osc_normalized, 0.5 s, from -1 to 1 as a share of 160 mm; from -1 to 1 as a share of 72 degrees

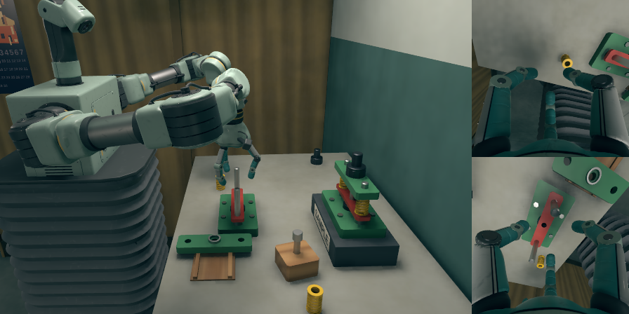R 450 -55 160, 0 0 -100, -99 10 0, 77, tips 0 -46 147, 40 24 147, -40 24 147. L 401 220 174, 0 1 -100, 73 -69 0, 48, tips 0 32 147, 27 -16 146, -28 -16 147. Base. Camera 464 -913 563, -1 92 -38, 100 0 -3

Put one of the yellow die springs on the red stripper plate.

[-0.119, -0.629, 0.394, 0.001, 0.000, -0.243, -0.06, 0.000, 0.004, -0.006, -0.005, -0.006, -0.001, 0.002, -0.006, 0.001, -0.007, -0.256, -0.350, -0.001, 0.000, 0.040, 0.32, 0.000, 0.000, 0.000, 0.000, 0.000, 0.000, 0.000, 0.000, 0.000, 0.000, 0.000, 0.000]
